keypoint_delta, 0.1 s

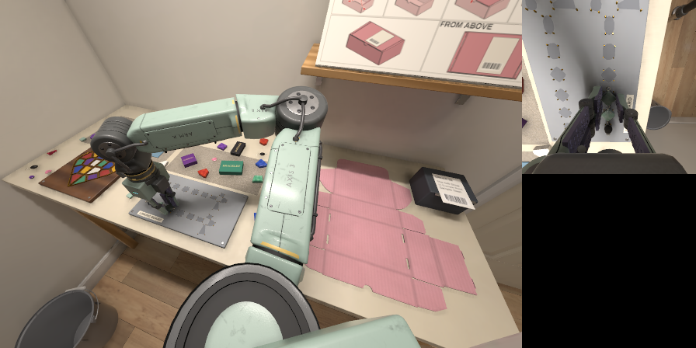R -284 471 291, 0 100 0, -31 0 -95, 22. Base. Head -11 49. Camera 1291, 0 75 66, 100 0 0

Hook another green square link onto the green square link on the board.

R499504500499500496501500504
